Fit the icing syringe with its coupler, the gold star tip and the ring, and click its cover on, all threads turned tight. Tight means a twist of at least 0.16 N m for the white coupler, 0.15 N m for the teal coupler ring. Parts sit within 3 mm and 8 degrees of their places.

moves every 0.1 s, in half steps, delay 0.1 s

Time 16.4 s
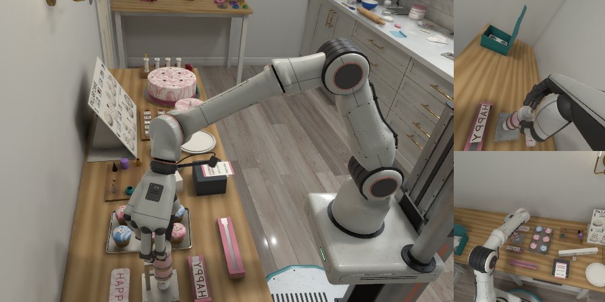C537 R476691391502600500476501403038t521536677i534594678m509596678r486561580l469559572e570580430

R502500500500572504500
R502500498500564504500
R502500498500554504500
R502502500500546502500
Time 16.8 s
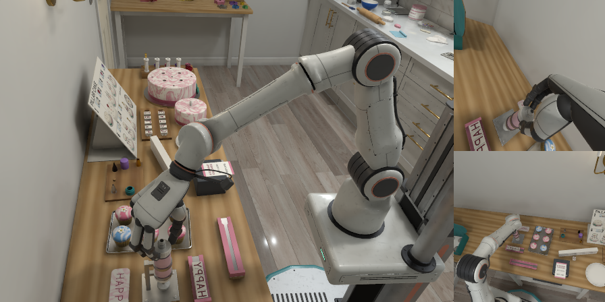C537 R476691391501600499425500434038t521536676i534594678m509596678r486561580l469559572e584573429

R502502500502538500500
R502500500502532502500
R502500500500528502500
R500500498500524502500
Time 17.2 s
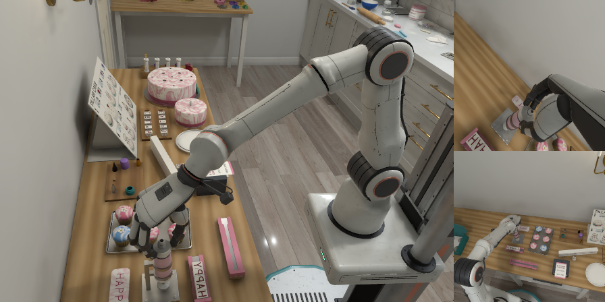C537 R476691391500600500410500457038t520536676i534594678m509596678r486561580l469559572e589571428

R500500500500522502500
R500500500500522502500
R500500498500520500500
R500500498500520500500
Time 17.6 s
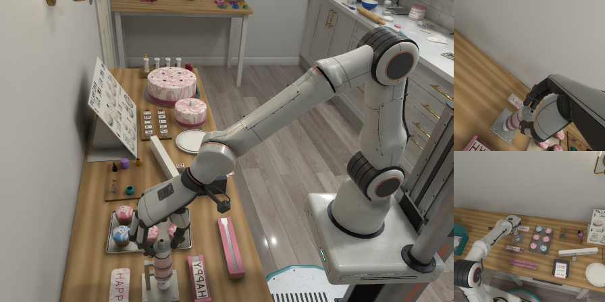C537 R476691391500600499404500473038t520536676i534594678m509596678r486561580l469559572e591571427

R500500500502520500500
R502500500502522502500
R502500500500526502500
R500500500500530500500
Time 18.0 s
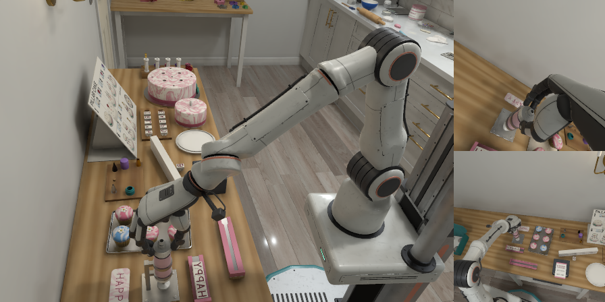C537 R476691391500600500401500489038t519536676i534594678m509596678r486561580l469559572e592571426

R500502500500536500500
R500502500500544500500
R500502500500560500500
R500502500502574500500t505518496
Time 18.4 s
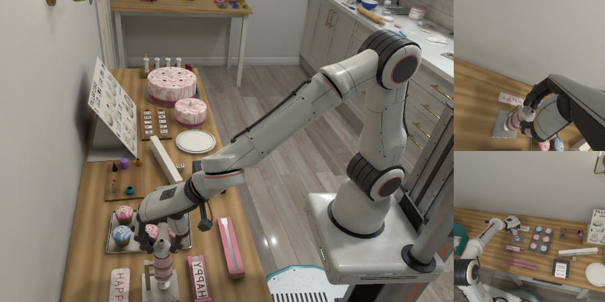C537 R476691391500600499401500514038t519536676i534594678m509596678r486561580l469559572e591571424

R498502500502582500500
R498502500502584500500
R500502500502586500500
R498502500500588498500
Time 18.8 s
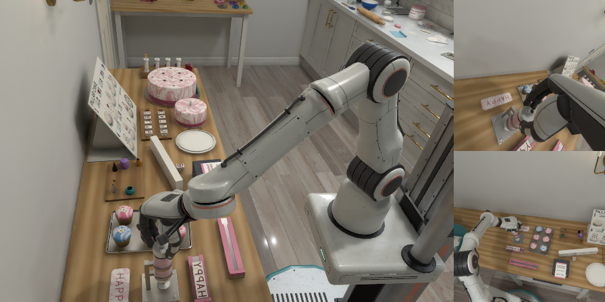C537 R475691391499600499432500574038t520536676i534594678m509596678r486561580l469559572e583575416

R498502502500590498500
R500502502500588498500
R500502502500590498500
R500502502500590498500
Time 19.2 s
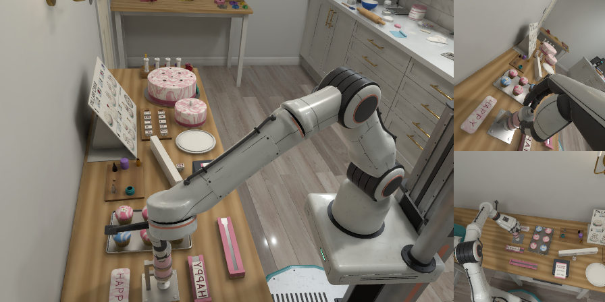C537 R475691391499600500485500599038t520536676i534594678m509596678r486561580l469559572e569586406

R500502502500588498500
R500502504498590498500
R502502504498590498500
R502502504498588500500
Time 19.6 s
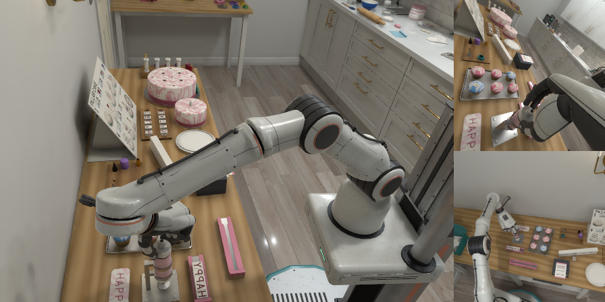C537 R475691391500600501558499582038t520536676i534594678m509596678r486561580l469559572e554601403

R502504504498590500500
R504502504496588500500
R502502504496580500500
R502502504498564500500
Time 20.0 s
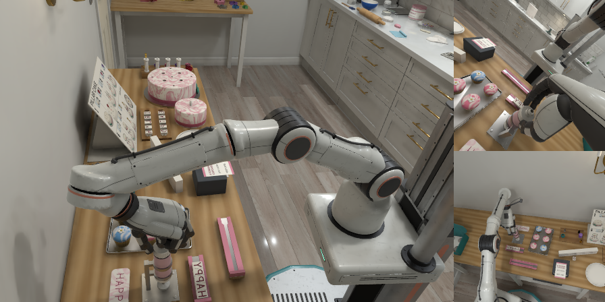C537 R476691391500600501593500536038t521536676i534594678m509596678r486561580l469559572e544612408

R502502504498538498500
hold
hold
R502502502498498502500t502513497i498493498m500493498
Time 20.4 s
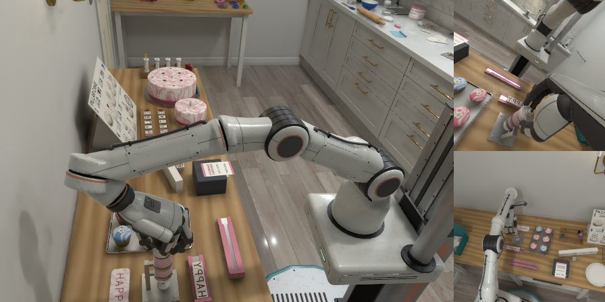C537 R476691392501600501600499506038t521536676i534594678m509596678r486561580l469559572e541614412

R502502502498496502500t501504499i499498499m500497499
R502502502500488500500t500499500i500501500m500501500
R502502502500478500500t500499500
R500502502500462500500t500499500i500502500m500502500
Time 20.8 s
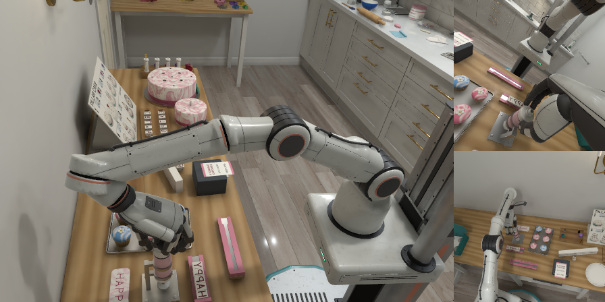C537 R476691392500600501599500512041t521534676i534596678m508597678r486561580l469559572e542613412

R500500502500448500500t500498500i500502500m500503500
R500498500500432500500t500494500i500507500m500506500r500499502l500499502
R502496500502420500500t500494500i500508500m500508500r500496505
R502496500502414502500t500496500i500506500m500504500r500497509l501497507
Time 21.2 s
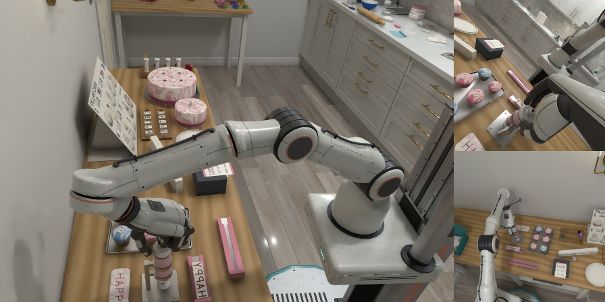C537 R475692392501600499584500554049t521531676i534600678m509602678r486560581l469559573e544611407

R500496500502412502500r500499506l501498505
R500496498502412502500r500500504l502497505
R502496498502412502500r500500503l501499506
R502496498502412502500
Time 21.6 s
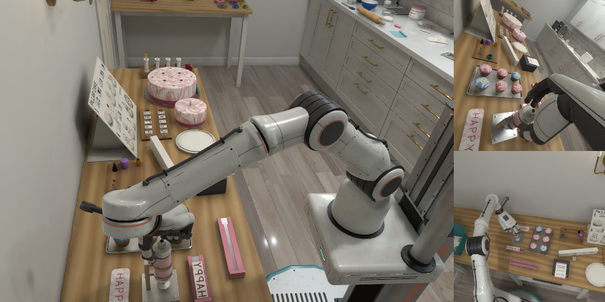C537 R475692391500600500533500594056t521528676i534605678m509605678r486558588l470555579e556598403

R502494498502412502500r500500503
R504494498502414502500r500500503
R504496498500412502500r500500503l500500501
R504496500500412502500
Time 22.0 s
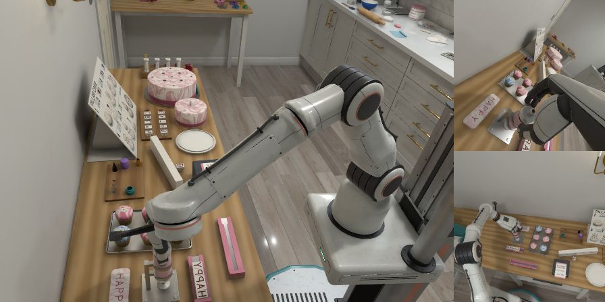C537 R475692391500600500475500597056t521528676i534605678m509605678r486557592l470555584e570585407

R504496500500412502500
R506496501500414502500
R506496501500416502500
R506496503498420502500
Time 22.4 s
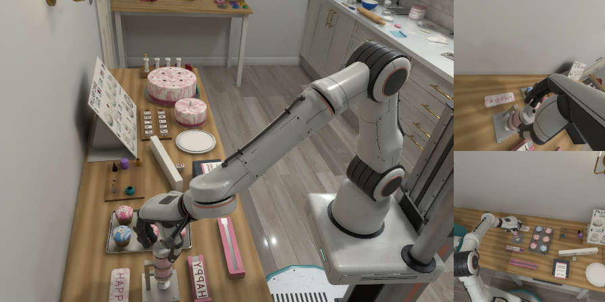C537 R475692390501600501415500553056t521528676i534605678m509605678r486557594l470555585e584575416

R506496503498426502500
R504494504498440502500
R502494504498452502500
R502496504498464502500
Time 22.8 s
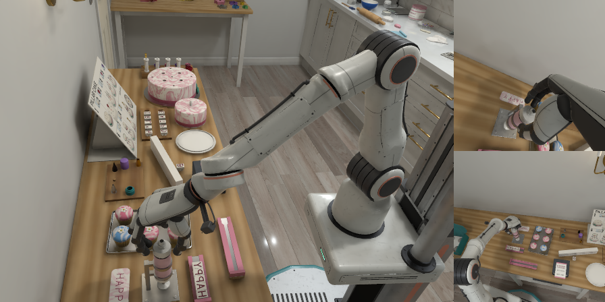C537 R476692390501600501400501504056t521528676i534605678m509605678r486557594l470555585e590571423

R500496502498472502500
R500496502498476502500
R502496504498480500500
R502498504498482500500
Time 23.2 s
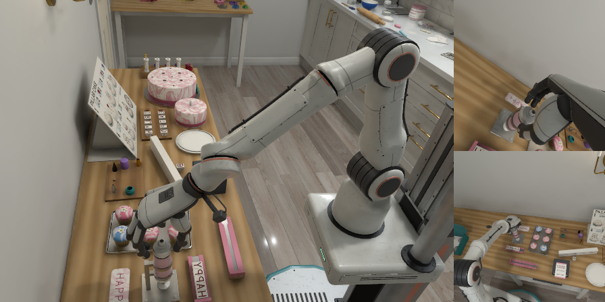C537 R476692390500600501402500482056t521528676i534605678m509605678r486557594l470555585e591571426

R502498502498480500500
R502498502498480500500
R502498502498480500500
R502498502500478500500
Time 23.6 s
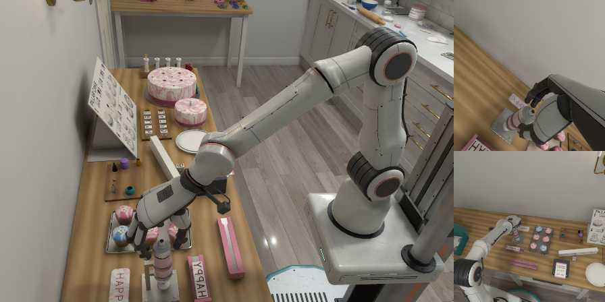C537 R476692390500600500405500467056t521528676i534605678m509605678r486557594l470555585e590571427

R502498502500476500500
R502498502500474500500
R504498502500470500500
R504498502498464500500
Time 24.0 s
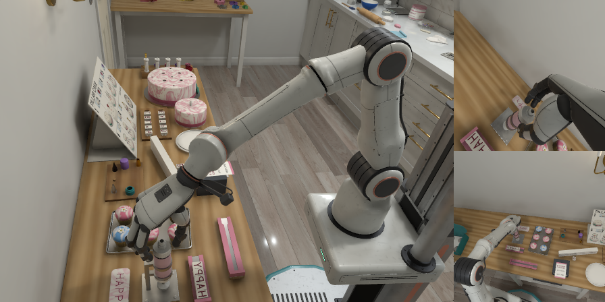C537 R476692391500600500412501453056t521528676i534605678m509605678r486557594l470555585e588572428

R502498502498458502500
R502500502500450500500
R502500504500440500500
R502500504500430498500
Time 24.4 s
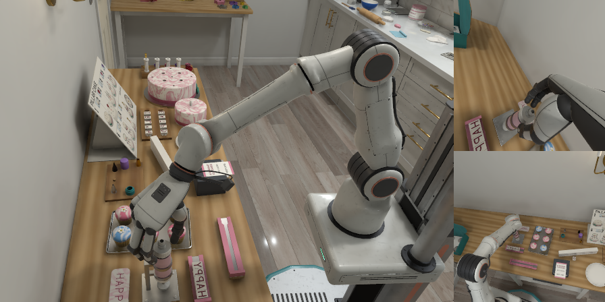C537 R476692390500600500436500423056t521528676i534605678m509605678r486557594l470555585e583573429

R502500504500424498500
R504500504500420498500
R503500506500420498500
R503502506500428498500
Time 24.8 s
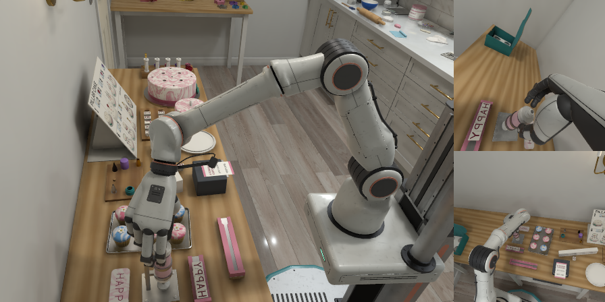C537 R476691391499600500489500401056t521528676i534605678m509605678r486557594l470555585e570580430

R502502504500442496500
R502500504502468496500
hold
R504500502
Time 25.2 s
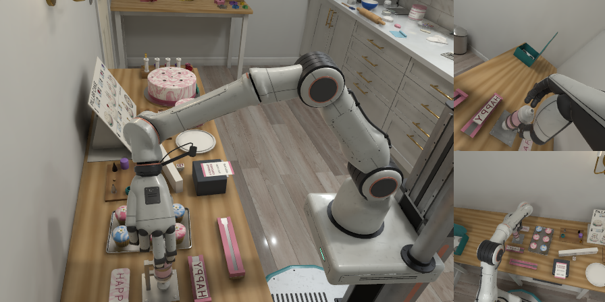C537 R476692391500600500524500403056t521528676i534605678m509605678r486557594l470555585e559588429

hold
hold
hold
Rt500505500i500495500m500495500
hold
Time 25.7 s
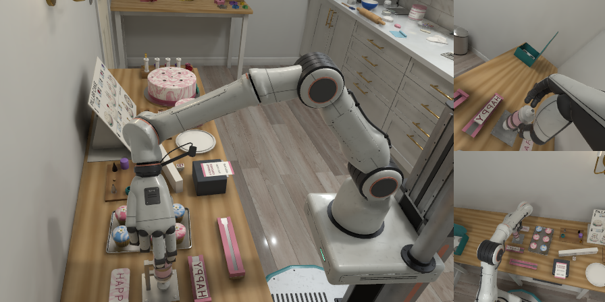C537 R476692391500600500524500403055t521528676i534604678m509605678r486557594l470555585e559588429

Ri500495500m500495500
Rt500504500i500495500m500495500
Ri500495500m500495500
Rt500504500i500495500m500495500
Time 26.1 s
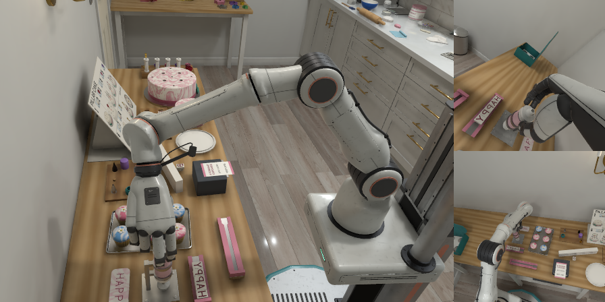C537 R476692391500600500524500403043t522534677i534598678m508598678r486557594l470555585e559588429

Rt500499500i500495500m501500500
Rt500504499i500498499m500498499
Rt501511498i499496499m500495498r500500497l500501497
Rt501517496i499494498m500492497r500500496l501501496
R502498502500514500500t501518496i499492498m500491497r500500496
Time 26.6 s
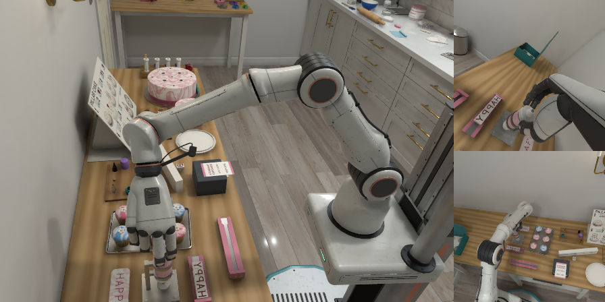C537 R476692391500600500524500403040t522534676i534595678m509597678r486557593l470555584e559588429

R502498500498542500500r500500496l501501496
R502496500498566502500r500500496
R502496498500580502500r500500496l501501497
R502496498500584502500r500501496l500501497
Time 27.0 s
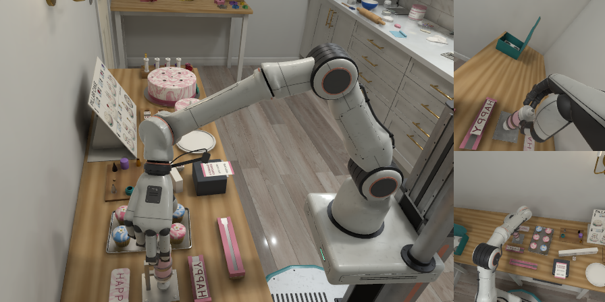C537 R476692391501600500487500401039t521536676i534595678m509597678r486557587l470557578e565583430

R502496498500580502500
R502496498500574504500t502517496r499501496l500501497
R502496500500566504500
R502496498500556504500r499501497l500501497
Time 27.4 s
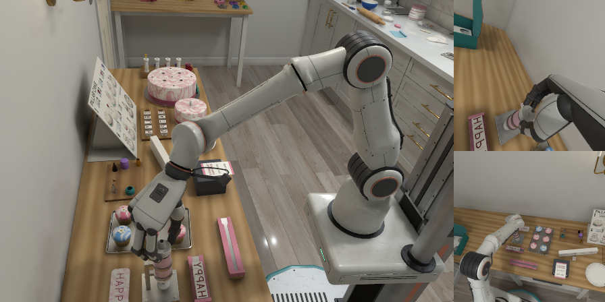C537 R476692391501600500434501425039t521536676i534594678m509597678r486558583l470558575e580575430

R500496498500546502500
R500496500500538502500t503517496r500502498l500501498
R500496500502532502500
R500496498502528502500
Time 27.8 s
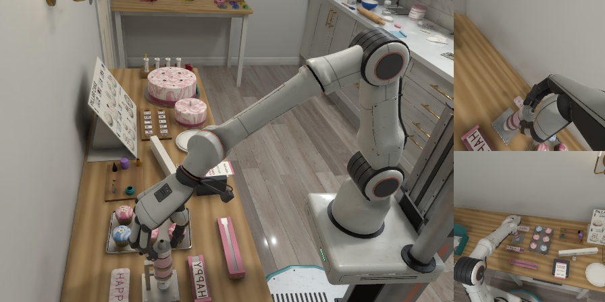C537 R476692391501600499413500451038t521536676i534594678m509596678r486560580l469559572e587572428

R500496498502524502500
R500496498500522502500
R500496498500520500500
R500496498500520500500
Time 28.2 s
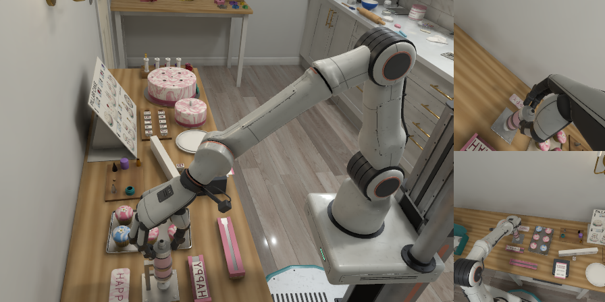C537 R476692391500600499405500468038t521536676i534594678m509596678r486560580l469560572e590571427

R500496498502520502500
R502496498502520502500
R500496498500520500500
R500496498500522500500
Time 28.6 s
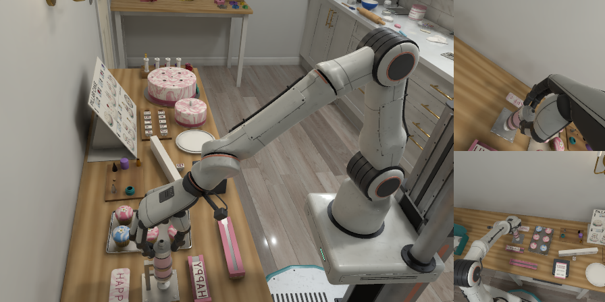C537 R476692391500600500402500482038t520536676i534594678m509597678r486560580l469560572e591571426

R500496498500526500500
R500496498500532500500
R500496498502538500500t505517496r499501499
R500498498502552500500
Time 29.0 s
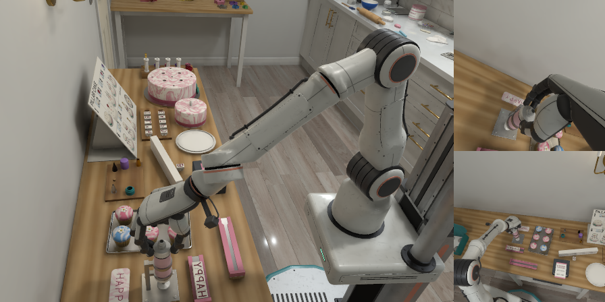C537 R476692391501600499400501506038t520536676i534594678m509597678r486560580l469560572e591571425

R498496498502568500500
R498496498502580500500
R498498498502586500500
R498498500502586500500
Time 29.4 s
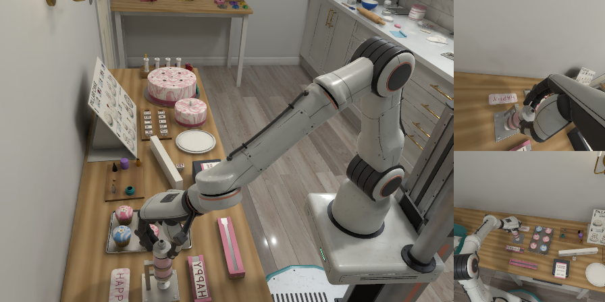C537 R476692391500600499413501549038t522536676i534595678m509597678r485561579l469560572e586573419

R498498500500588500500
R498498500500586500500
R498498502500586498500
R498498502500588498500
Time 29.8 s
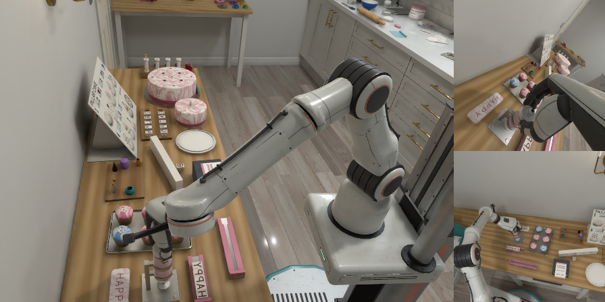C537 R475692391499600500462500592038t522536676i534595678m509597678r485561579l469560572e574581409

R498498502500590498500
R500498502500588498500
R500498504498588498500
R500498504498590498500
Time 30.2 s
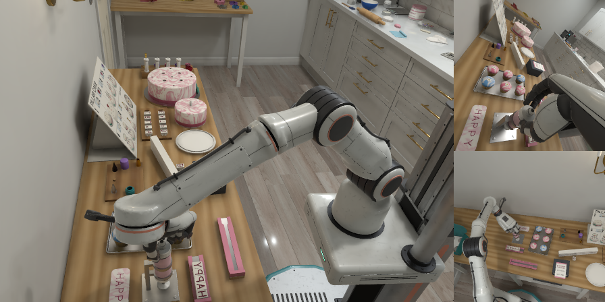C537 R475692391499600501536499593038t522536676i534595678m509597678r485561579l469560572e559595403

R502498504498588500500
R502498504498588500500
R502498504496588500500
R502498504496584500500
